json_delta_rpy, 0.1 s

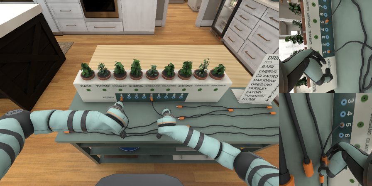R 470 -186 789, 20 -62 -76, 95 30 0, 9, tips 15 24 90, 15 55 91, 5 36 63. L 444 133 897, 29 58 -77, -89 45 0, 8, tips 14 -25 90, 15 -54 91, 5 -37 62. Base. Head 0 45. Camera 117 -1 1411, 65 0 -76, 0 -100 0

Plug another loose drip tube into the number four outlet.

{"right": {"position": {"x": -0.1, "y": -0.2, "z": -0.8}}}
